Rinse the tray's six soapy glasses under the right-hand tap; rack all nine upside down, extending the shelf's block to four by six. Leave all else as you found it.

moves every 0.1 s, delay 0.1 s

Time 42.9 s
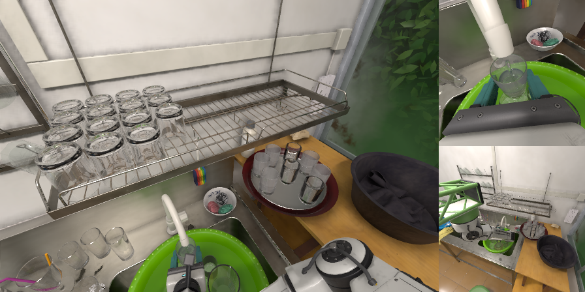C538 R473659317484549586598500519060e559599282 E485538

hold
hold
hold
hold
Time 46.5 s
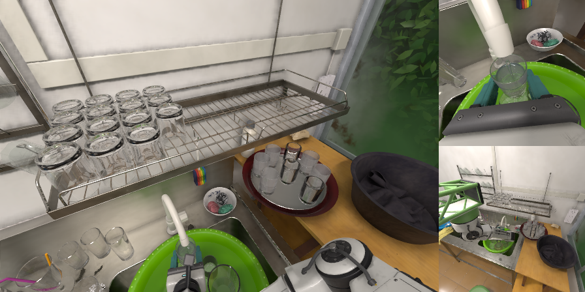C538 R473659317484548586598500519060e559599282 E485538

hold
hold
hold
hold
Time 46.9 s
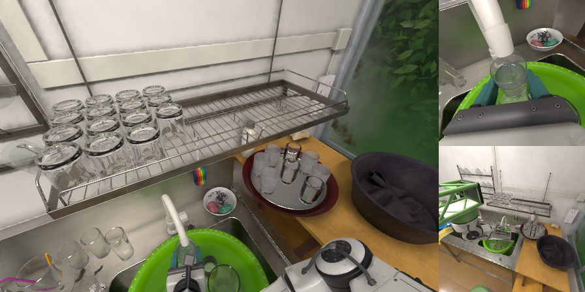C538 R473659317484548586598500519060e559599282 E485538

hold
hold
hold
hold
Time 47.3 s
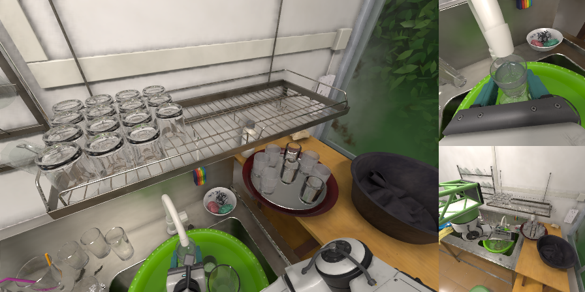C538 R473659317484548586598500519060e559599282 E485538

hold
hold
hold
hold
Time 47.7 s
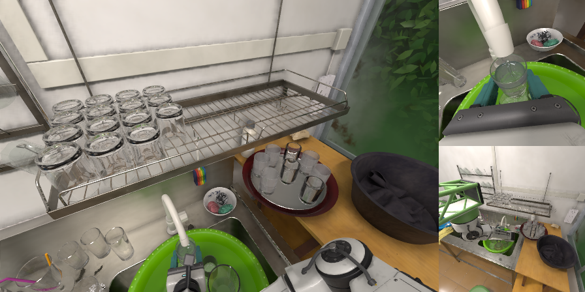C538 R473659317484548586598500519060e559599282 E485538

hold
hold
hold
hold
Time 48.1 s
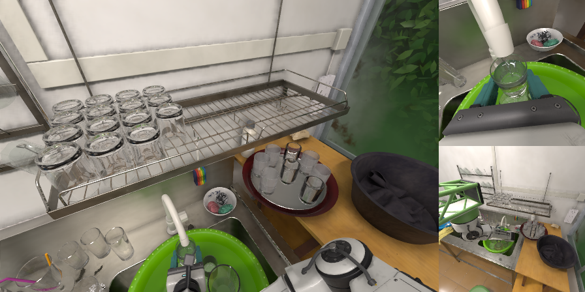C538 R473659317484548586598500519060e559599282 E485538

hold
R505498491495501502500
R510498482490502505500
R513498476487502506500
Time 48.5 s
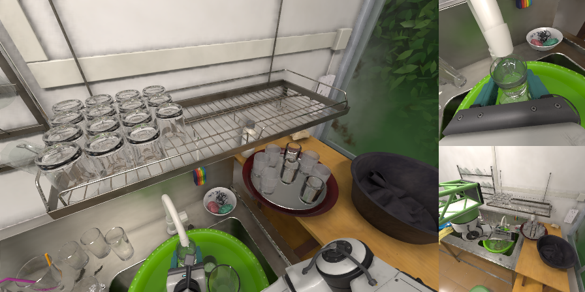C538 R474659316484551585598501518060e560599282 E485538

R513497475485502507500
R511497479484503507500
R508498485483503507500
R505500491483503507500
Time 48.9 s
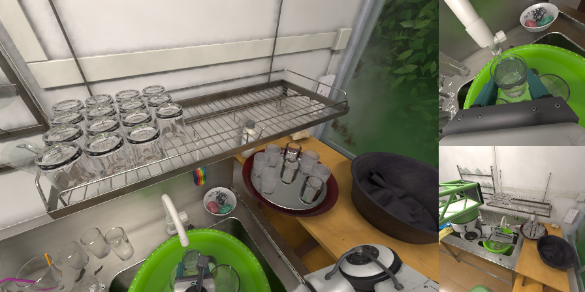C538 R479659306481566573598514513060e570600279 E485538

R504499495483503507500
R503499496483503508500
R502499496483503508500
R502499496484503507500
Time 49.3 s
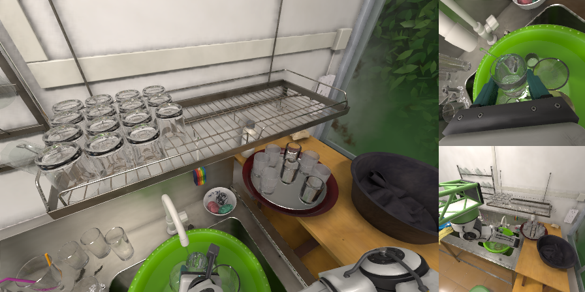C538 R481659303476580555596527504060e578598278 E485538

R502499496484502507500
R502499496483502507500
R502498496483503508500
R502498495483503508500
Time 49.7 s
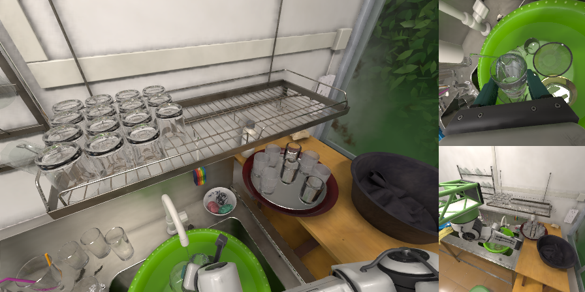C538 R482659301468588535593536492060e584596277 E485538

R503498496483503507500
R502497496483502507500
R502497496484502507500
R502497496483503507500
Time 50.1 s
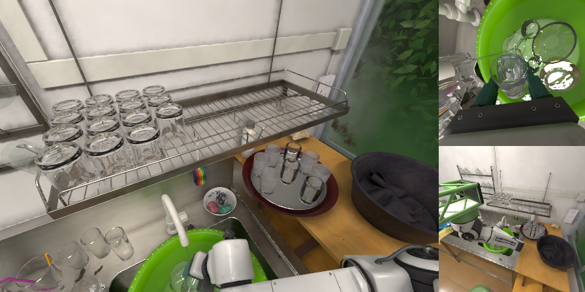C538 R483658300460590514588543479060e590594277 E485538

R502497496483503507500
R502497496483503507500
R502496496483503508500
R502496496483502508500
